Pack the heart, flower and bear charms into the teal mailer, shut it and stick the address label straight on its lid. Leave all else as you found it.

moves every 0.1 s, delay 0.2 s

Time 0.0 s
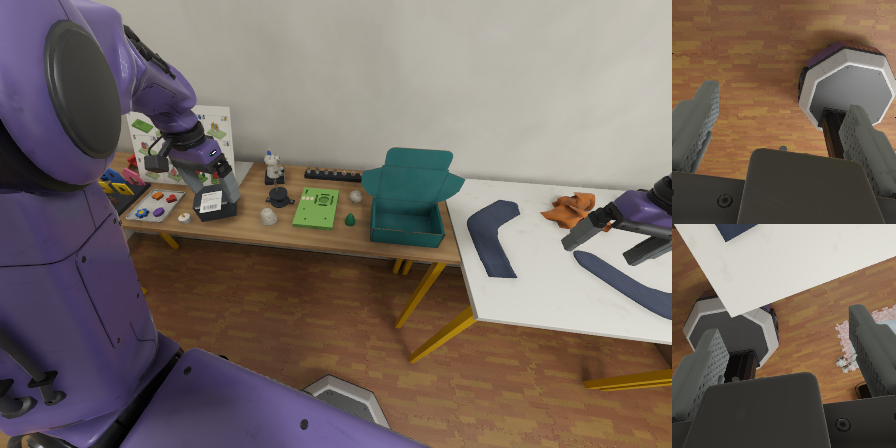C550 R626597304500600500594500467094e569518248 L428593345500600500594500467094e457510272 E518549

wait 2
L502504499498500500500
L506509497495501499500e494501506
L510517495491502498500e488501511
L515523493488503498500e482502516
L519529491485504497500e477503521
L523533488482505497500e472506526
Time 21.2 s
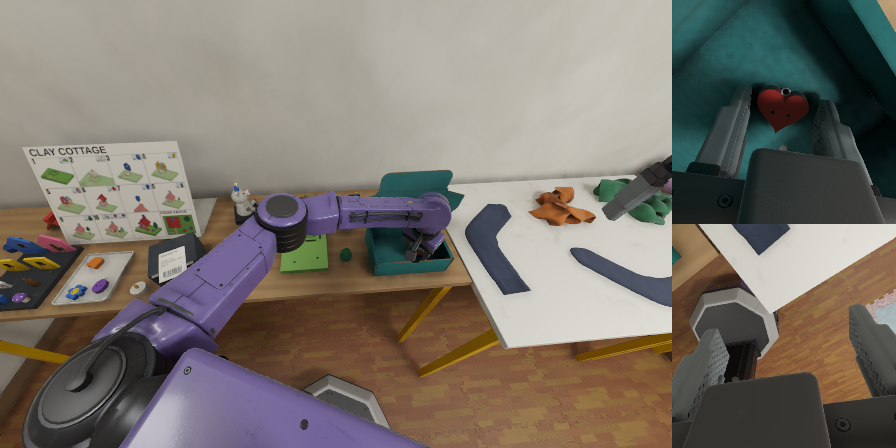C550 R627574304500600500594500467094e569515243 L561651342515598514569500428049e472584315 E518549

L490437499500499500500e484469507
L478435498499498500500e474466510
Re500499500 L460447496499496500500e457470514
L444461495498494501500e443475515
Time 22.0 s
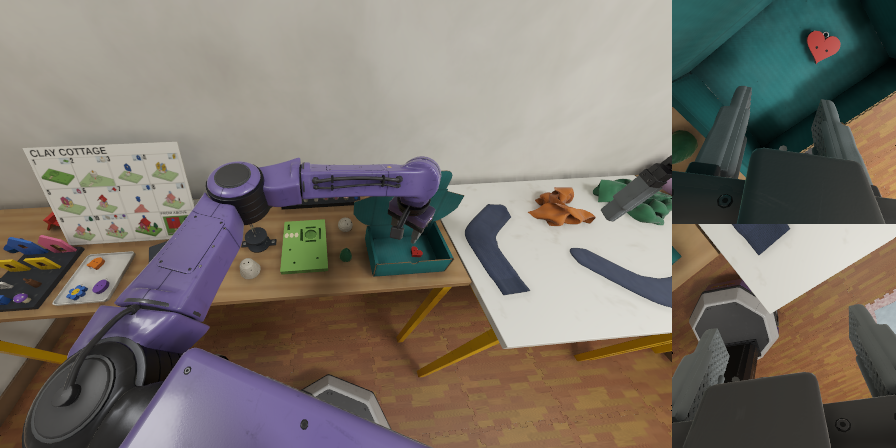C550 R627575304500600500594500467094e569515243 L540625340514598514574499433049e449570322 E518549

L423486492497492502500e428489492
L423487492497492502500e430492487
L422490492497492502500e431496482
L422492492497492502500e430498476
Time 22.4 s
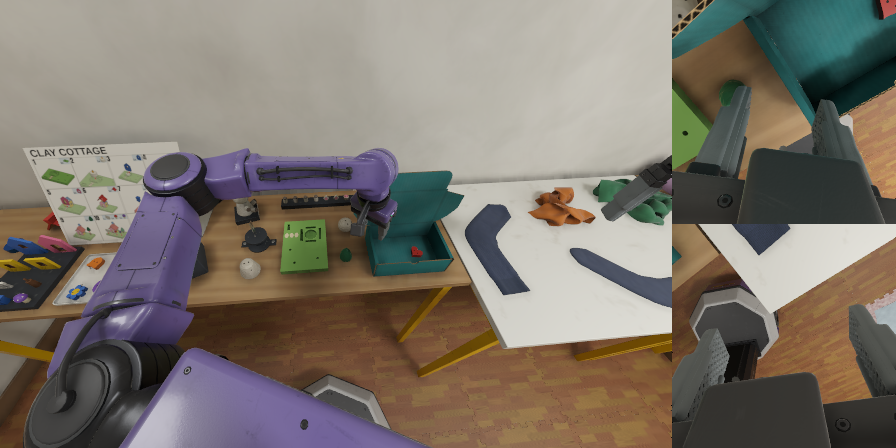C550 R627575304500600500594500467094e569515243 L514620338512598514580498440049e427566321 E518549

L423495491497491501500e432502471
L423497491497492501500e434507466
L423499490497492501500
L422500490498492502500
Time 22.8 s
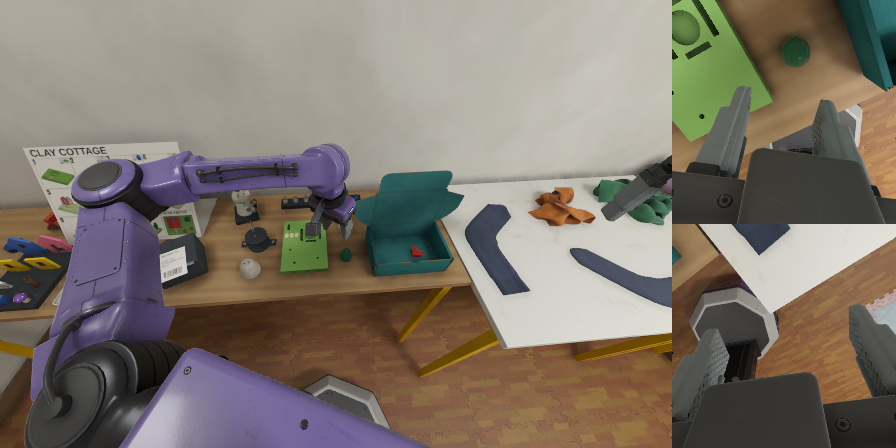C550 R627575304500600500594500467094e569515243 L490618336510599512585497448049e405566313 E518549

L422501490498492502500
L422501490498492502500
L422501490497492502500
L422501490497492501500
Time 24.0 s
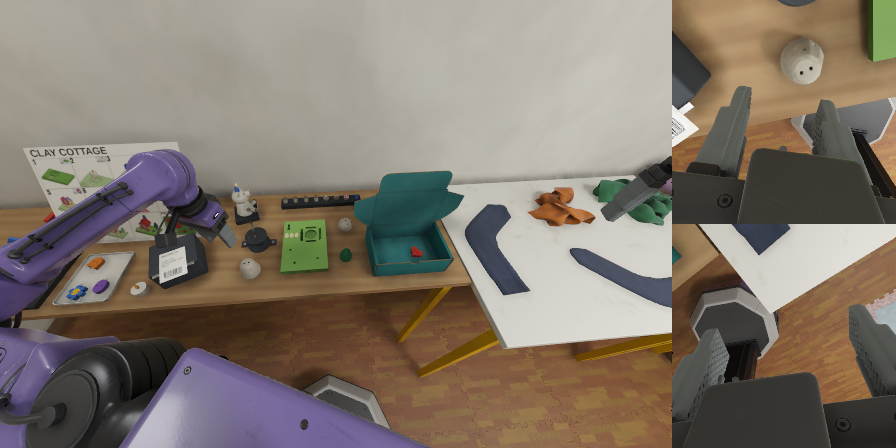C550 R627575304500600500594500467094e569515243 L420618329505599508595497470049e368584260 E518549

L422502490497492501500
L422503490497492501500
L422506489498492502500
L422508487498492502500e504512476
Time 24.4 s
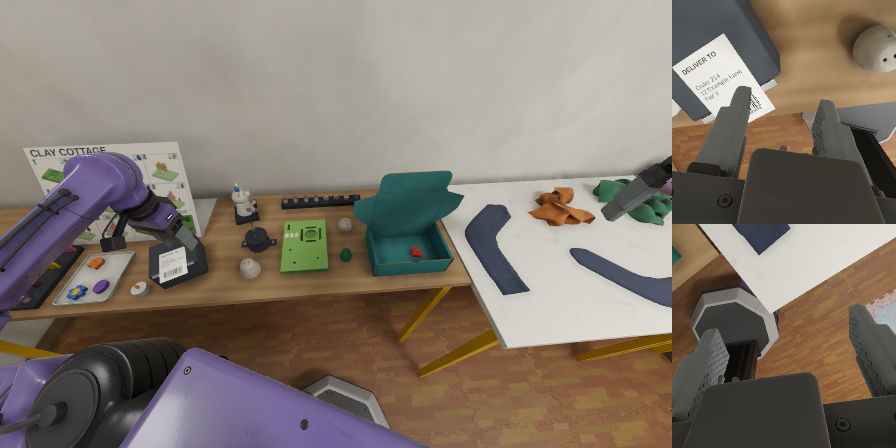C550 R627575304500600500594500467094e569515243 L396618327504600506598497479049e368587248 E518549

L423511486498492502500e504512481
L423514485498492501500e504512486
L424517484498491501500e504512491
L425519484498492501500e504514494
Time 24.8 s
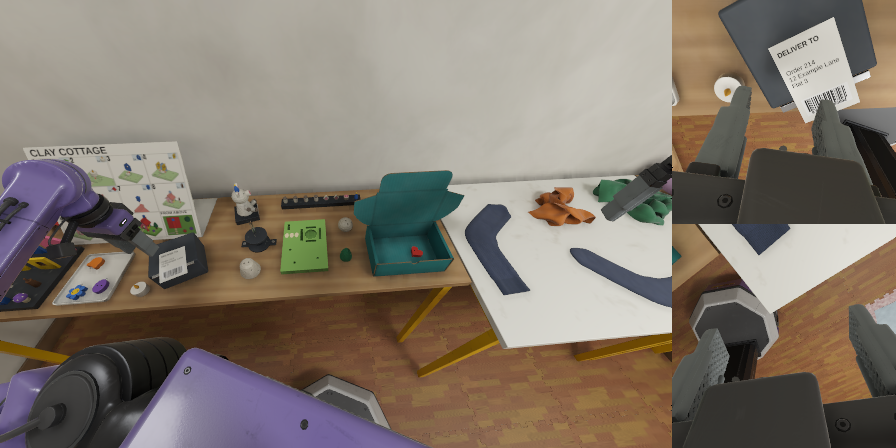C550 R627574304500600500594500467094e569515243 L373620323503600505599498487049e369590241 E518549

L426521483498492502500e504515498
L426522483498492502500e503513503
L426523483497492502500e502512508
L427523482497492502500e501510513
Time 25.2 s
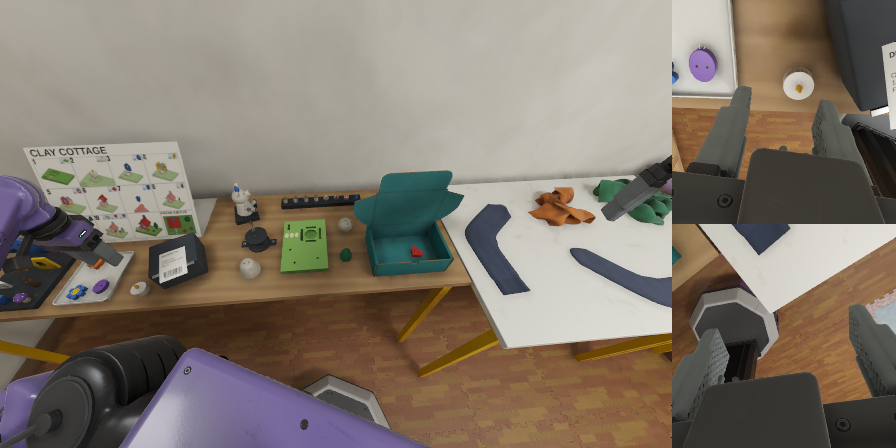C550 R627574304500600500594500467094e569515243 L349626319502600503600498496049e370595240 E518549

L427523482498492502500e499508519
L431521483498492502500e499505522
L449516487
L470510492
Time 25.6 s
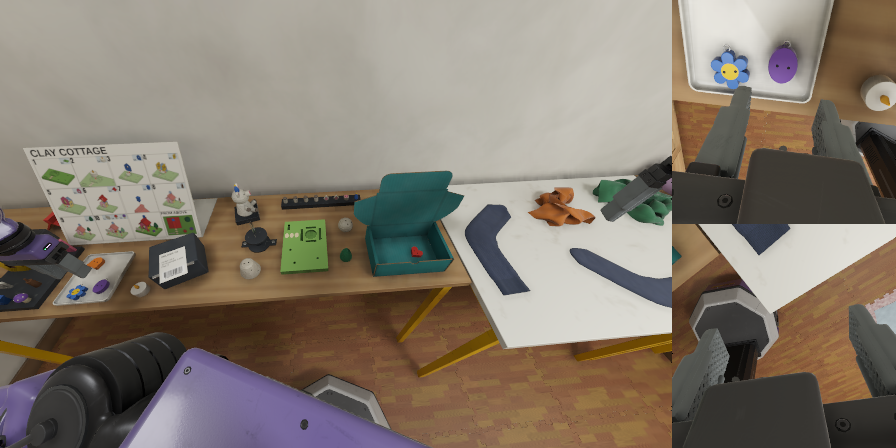C550 R627575304500600500594500467094e569515243 L327633314501600501600499504049e370598245 E518549

hold
hold
hold
hold
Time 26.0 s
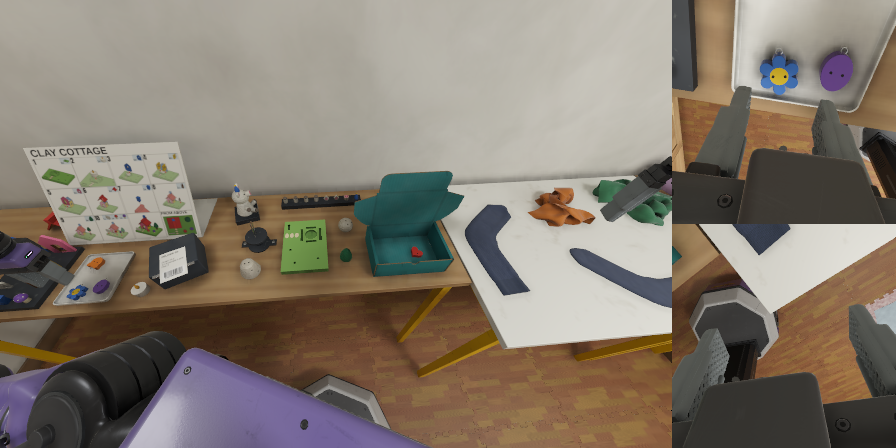C550 R627575304500600500594500467094e569515243 L320636312500600500600500507049e370598248 E518549

hold
hold
hold
L499499500
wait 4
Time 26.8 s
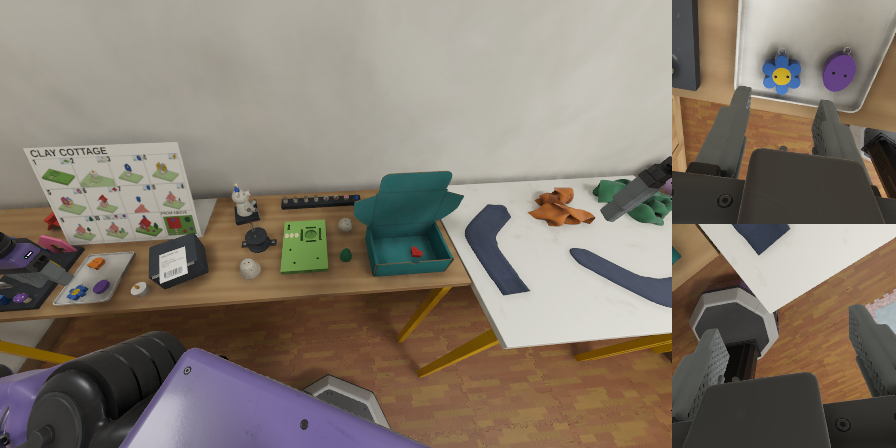C550 R627575304500600500594500467094e569515243 L319636312500600500600500507049e370598248 E518549

L500511500500492500500
L499522500500486500500
L499535500500484500500
L499541500500487500500e504513499
L500538500500492500500
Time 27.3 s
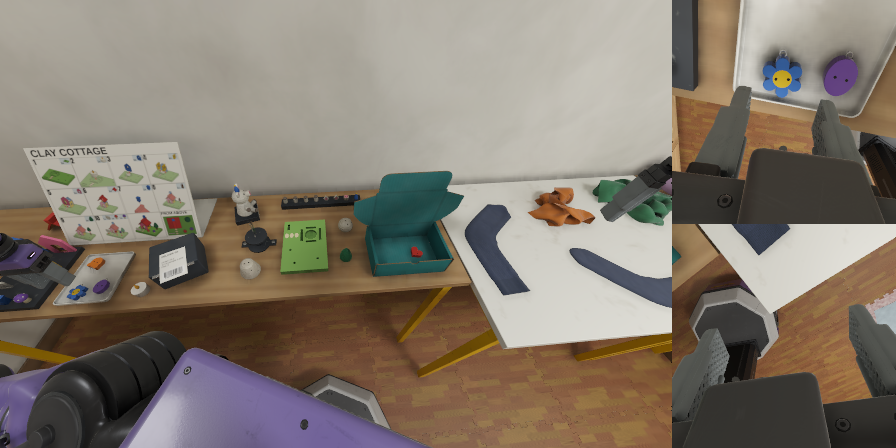C550 R627575304500600500594500467094e569515243 L319640313500600500599500515049e370599247 E518549

L500530500
L500518500
hold
hold
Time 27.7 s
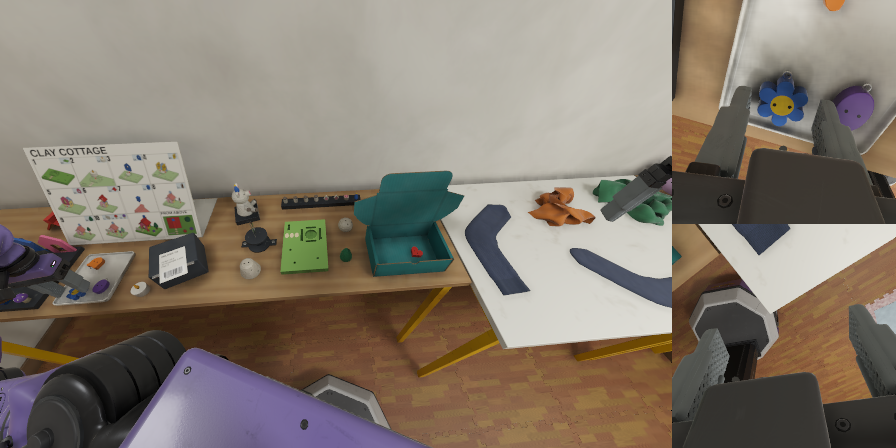C550 R627575304500600500594500467094e569515243 L319652312500600500597500525049e371602247 E518549

L500500499500500500476
hold
hold
L500500500
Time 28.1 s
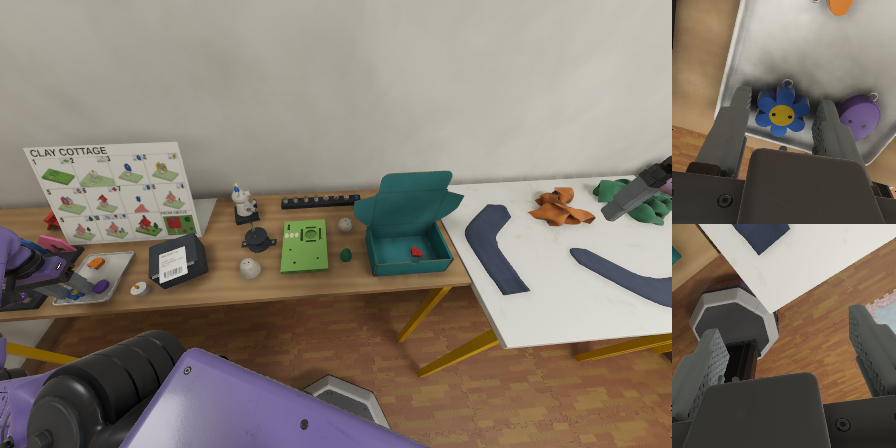C550 R627575304500600500594500467094e569515243 L319652312500600500597500524037e371602247 E518549

L501496500
L502477500
L506456501501501500500e496488497
L519445503501503500500e496487492
L535445505501506499500e498488486
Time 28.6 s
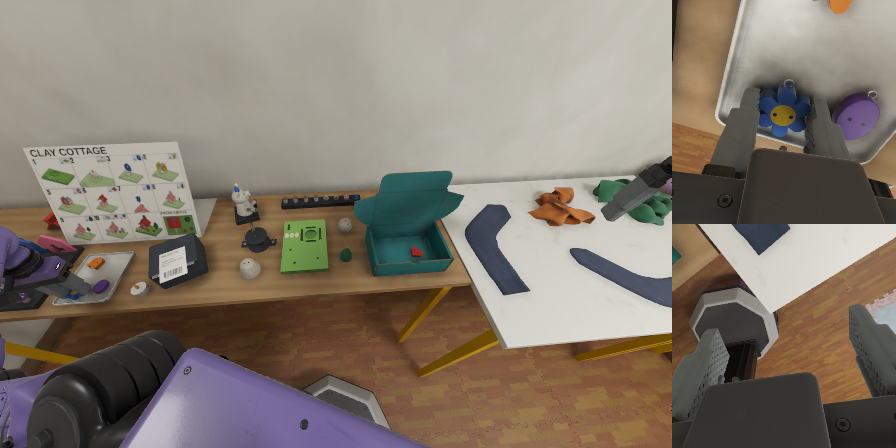C550 R627574304500600500594500467094e569515243 L319649312500600500597500524037e371601246 E518549

L551455507501508499500e499489481
L562464508501510499500e500490480
L568471509501511499500e500490482
L571474509501511498500e500489484
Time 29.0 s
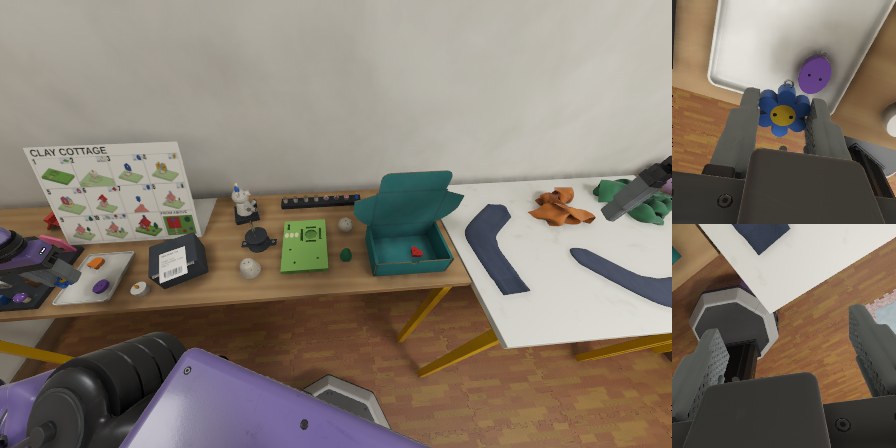C550 R627574304500600500594500467094e569515243 L330633314500600502598500519037e370597241 E518549

L572476509501511498500e499488488
L573478509501511498500
L574481509501512498500
L574484510502512498500
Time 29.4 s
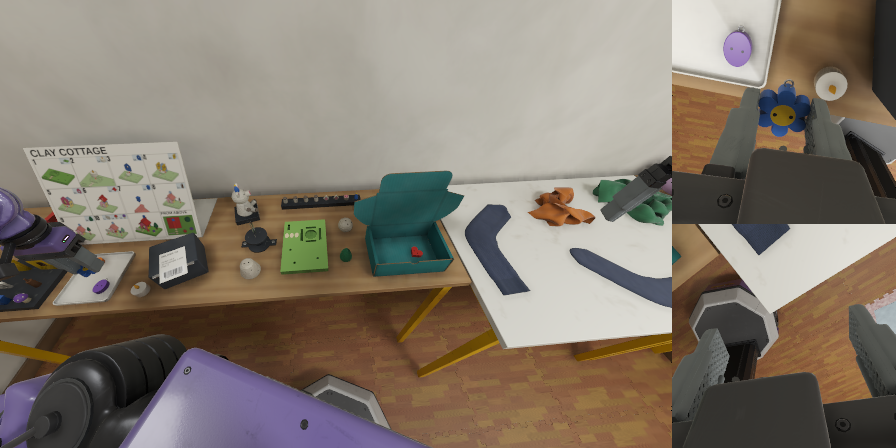C550 R627575304500600500594500467094e569515243 L351624317500600503600499507037e370594237 E518549

L575487510502512498500
L576490510502512498500e497493511
L576494510501512498500e496494516
L576497510501511498500e496496522
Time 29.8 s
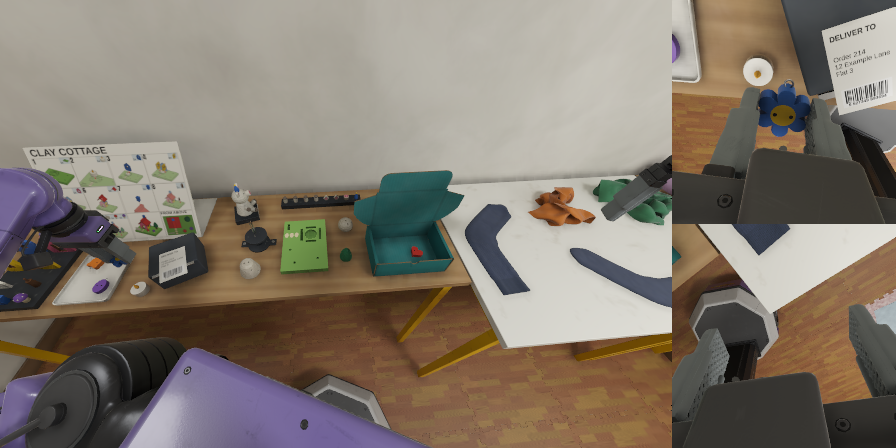C550 R627574304500600500594500467094e569515243 L377619320502600505600499493037e369590238 E518549

L576499510502511498500e496493527
L576499510502511498500e496492532
L577500510502512498500
L577500509502512498500
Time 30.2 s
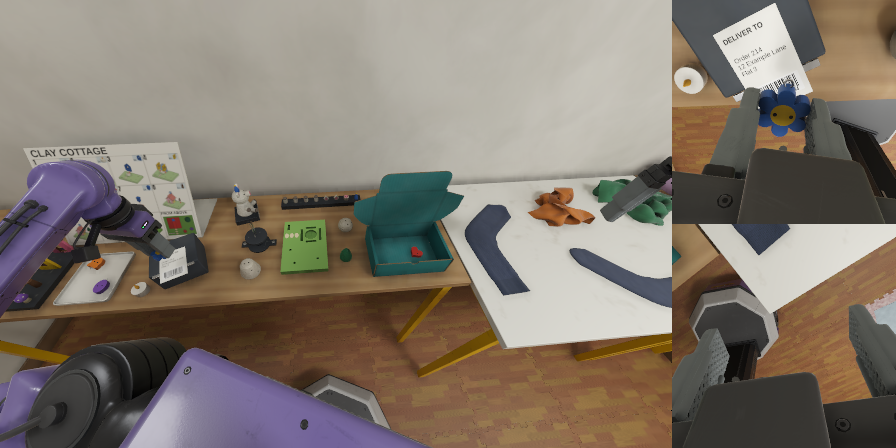C550 R627575304500600500594500467094e569515243 L397618323503600506598498482037e368588245 E518549

L577500510502512499500
L577500510502511499500
L577500510502511498500
L576500510502512498500
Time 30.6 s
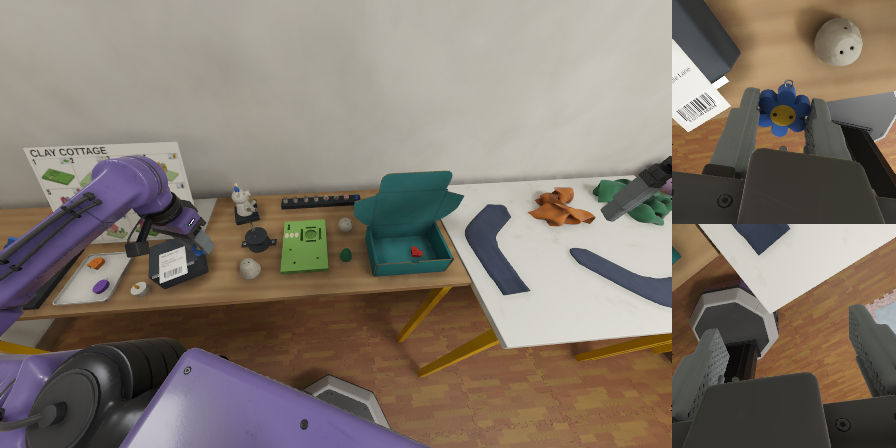C550 R627575304500600500594500467094e569515243 L421618326505600508595498470037e368583260 E518549

L576500509502512498500
L576500509502512498500
L577500510502511498500
L577500510503511498500
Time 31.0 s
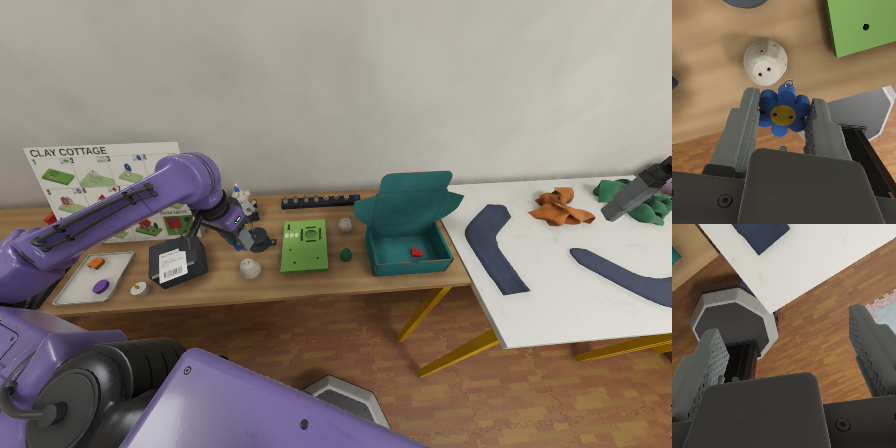C550 R627575304500600500594500467094e569515243 L445618328507599509591497458037e373577280 E518549

L577500510503511498500
L577501510503512498500
L577502510502512499500e556485554
L577503510502512499500e559489549
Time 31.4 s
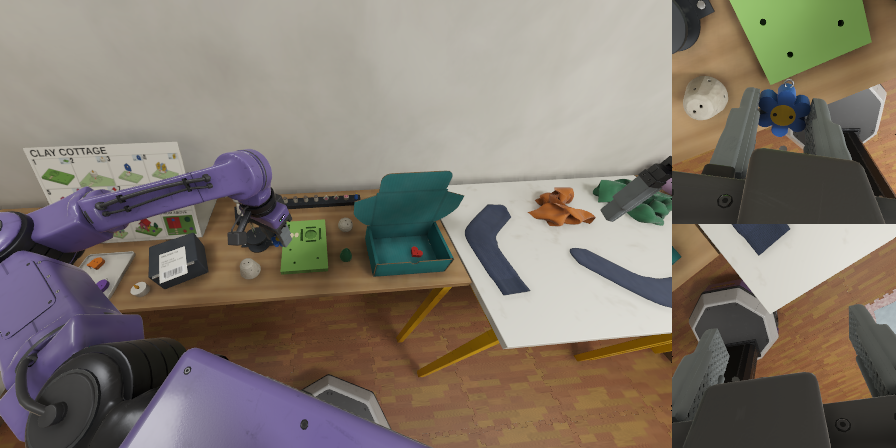C550 R627575304500600500594500467094e569515243 L468618331509599510585498447037e387569299 E518549

L577505510502511498500e561493543
L577506510502511498500e563494537
L576508509502511498500e565499532
L576509509503512498500e567502527
